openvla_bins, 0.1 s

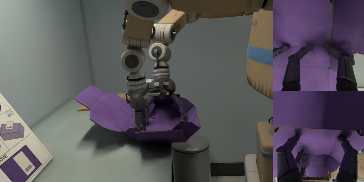R 98 100 907, 6 100 -7, 98 -7 -16, 110, tips 0 -63 146, 0 63 147. L 20 130 815, 12 94 31, -14 32 -94, 30, tips 0 23 146, 0 -23 146. Base. Camera 344, -11 -96 -24

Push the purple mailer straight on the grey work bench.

128 128 128 128 129 128 222 128 128 128 128 128 128 128 128 128 128 128 128 61 128 128 128 128 128 128 128 128 128
